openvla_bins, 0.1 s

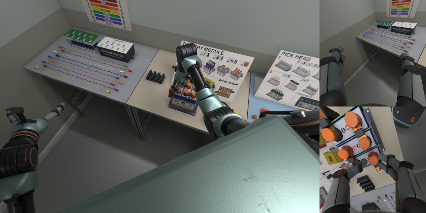R 112 -106 804, 0 52 86, -70 61 -37, 25, tips 0 -22 146, 12 21 147, -12 20 146. L -446 8 522, -40 -53 75, 91 -15 38, 126, tips 0 75 145, 12 -74 147, -12 -74 147. Base. Camera 801, 0 -51 -86

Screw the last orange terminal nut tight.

128 128 129 128 105 90 39 128 130 128 128 126 128 128 126 128 128 128 128 128 128 128 255 128 128 128 128 128 128 128 128 128 128 128 128
